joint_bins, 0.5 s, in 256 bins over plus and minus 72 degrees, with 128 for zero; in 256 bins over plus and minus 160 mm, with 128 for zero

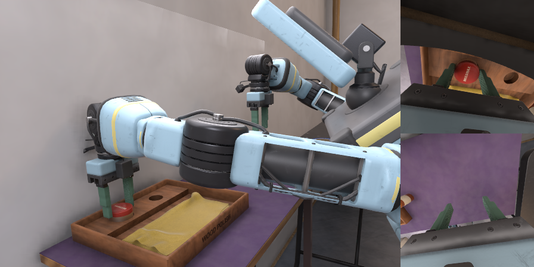R joints 153 62 -83 114 -66 111 -108, 437 -310 152, 0 0 -100, -25 -97 0, 70. L joints 139 15 -95 45 100 -96 16, 697 178 47, -1 0 -100, -25 -97 0, 55. Torso joints 221. Base. Camera 289 733 327, 33 -93 -18, -94 -32 -6

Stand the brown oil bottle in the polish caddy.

128 128 128 128 128 128 128 162 131 126 129 125 128 124 127 168 128 128 128 128
